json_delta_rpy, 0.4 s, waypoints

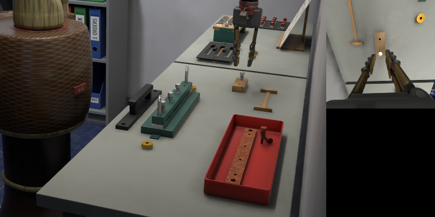R 610 385 95, 1 0 -100, -97 -23 -1, 32. Base. Camera 1202 -1258 574, -45 82 -36, 87 49 5

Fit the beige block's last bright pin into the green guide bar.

{"arm": {"position": {"x": 0.8, "y": -0.1, "z": -32.4}, "rotation": {"roll": -0.1, "pitch": 0.1, "yaw": 0.0}, "grip": 0.06}, "base": {"forward": 0.0, "left": -0.1, "turn_left": 0.0}}
